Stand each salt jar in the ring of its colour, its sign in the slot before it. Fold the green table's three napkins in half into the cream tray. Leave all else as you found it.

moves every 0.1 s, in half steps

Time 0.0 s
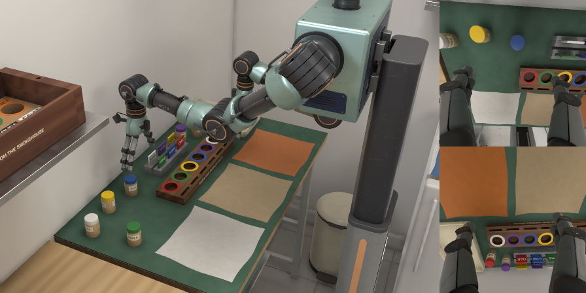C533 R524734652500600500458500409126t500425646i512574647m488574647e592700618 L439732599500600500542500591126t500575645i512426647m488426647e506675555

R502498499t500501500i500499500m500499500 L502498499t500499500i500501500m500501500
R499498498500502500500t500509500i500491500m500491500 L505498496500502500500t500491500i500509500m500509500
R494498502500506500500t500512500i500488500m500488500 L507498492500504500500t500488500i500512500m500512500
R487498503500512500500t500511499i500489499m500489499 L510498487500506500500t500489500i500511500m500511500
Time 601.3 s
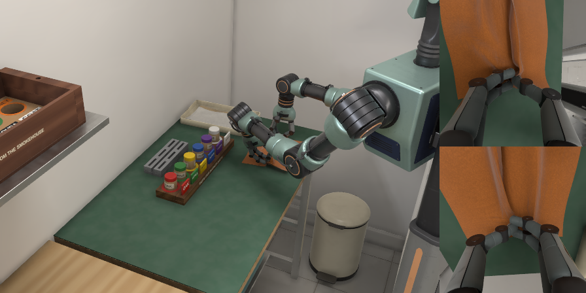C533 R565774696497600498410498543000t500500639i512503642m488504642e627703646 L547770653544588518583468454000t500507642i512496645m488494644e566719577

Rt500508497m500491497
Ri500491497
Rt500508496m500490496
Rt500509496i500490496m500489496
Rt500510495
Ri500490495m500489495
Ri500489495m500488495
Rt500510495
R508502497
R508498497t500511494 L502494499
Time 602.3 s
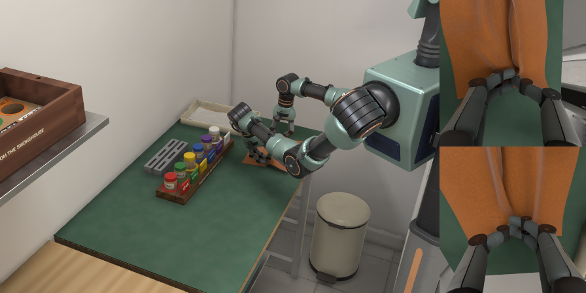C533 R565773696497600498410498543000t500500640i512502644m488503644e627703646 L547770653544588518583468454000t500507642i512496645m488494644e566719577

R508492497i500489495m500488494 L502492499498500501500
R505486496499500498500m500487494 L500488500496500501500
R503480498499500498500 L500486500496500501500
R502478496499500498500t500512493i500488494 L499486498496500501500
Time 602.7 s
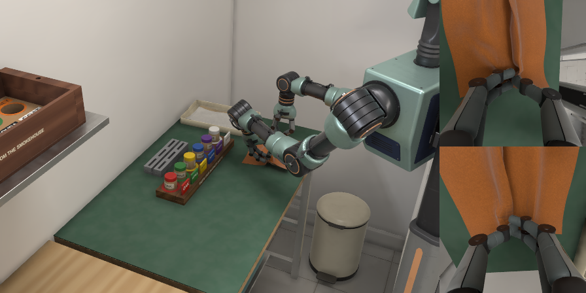C533 R566771696498600497410499543000t500500640i512502644m488502644e627703645 L546768653544588516583467454000t500507642i512496645m488494644e566718578

R503478498499500498500 L499486498496500501500
hold
R502492499
Rt500512493
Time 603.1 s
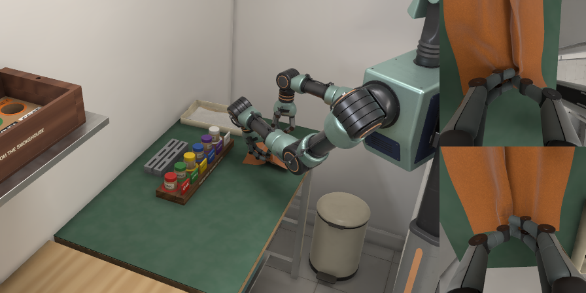C533 R566769696498600496410500543000t500500641i512501644m488502644e627703645 L546767653543589514583467455000t500507642i512496645m488494644e566717579

Rt500511495i500490495m500489495
R503496498t500507496i500493496m500492496
R505492496501500502500t500493501i500506501m500505500
R505490496t500477503i500524503m500519502
R506492495t500471504i500530503m500526502
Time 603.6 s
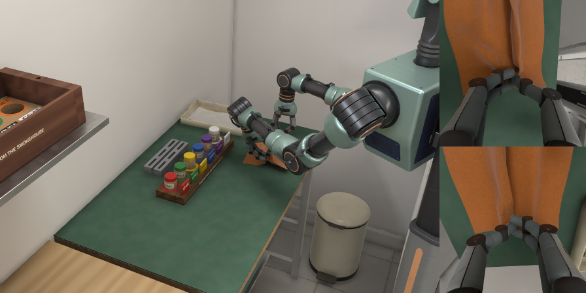C533 R566768696498600497410499543000t500498641i512504644m488505645e627704645 L546767653544589514583467455000t500507642i512496645m488494644e566717579

R506494495501500502500t500471503i500526502m500524502
R508496497t500483501i500514500m500517501
R508496497501502502500m500509500
R508496497m500504500
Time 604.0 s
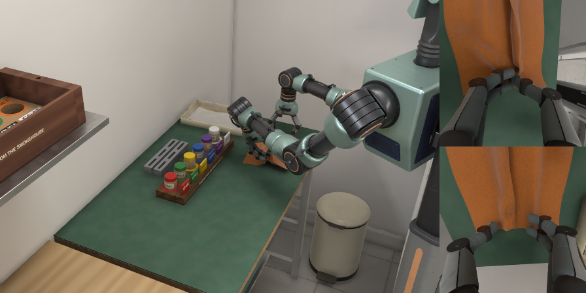C533 R567767696497600498410498543050t500466645i512533647m488532647e628706643 L546767653543589514583467455000t500507642i512496645m488494644e566717579

hold
R505498496t500501501i500500499
hold
R505500496
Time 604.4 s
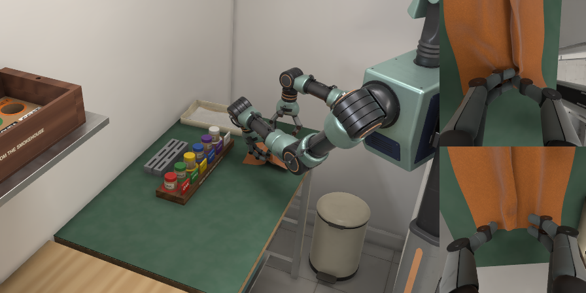C533 R568767695497600498410498544050t500466646i512533646m488533647e629707643 L546767653543589514583467455000t500507642i512496645m488494644e566717579

hold
R503500498
R502500499
R502504499
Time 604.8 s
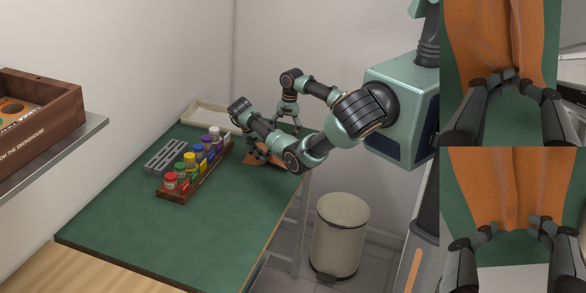C533 R568768695497600498410498544050t500466646i512533646m488533647e629707642 L546767653543589514583467455000t500507642i512496645m488494644e566717579

R502508499
R503512498
R503512498
R503512498
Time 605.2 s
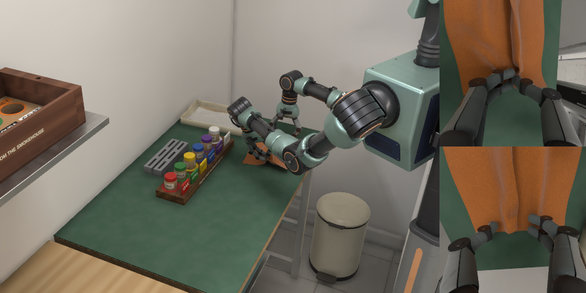C533 R568770695497600498410498544050t500466646i512533646m488533647e629707643 L546767653543589514583467455000t500507642i512496645m488494644e566717579

R502510499
hold
hold
hold
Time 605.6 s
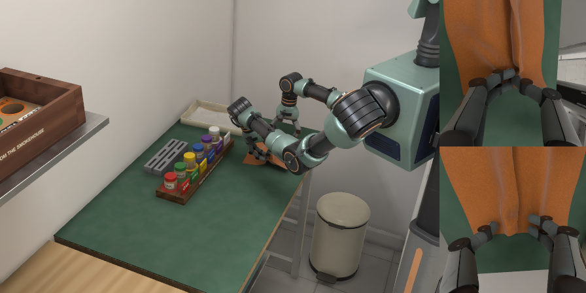C533 R568772695497600498410498544050t500466646i512533646m488533647e629707643 L546767653543589514583467455000t500507642i512496645m488494644e566717579

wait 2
R502500499
R502502499
R502502499
R503502498
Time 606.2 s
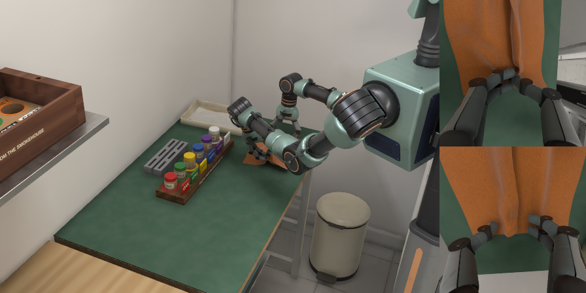C533 R568773695497600498410498544050t500466646i512533646m488533647e629707643 L546767653543589514583467455000t500507642i512496645m488494644e566717579

R503504498
R503506498
Rm500500499
hold
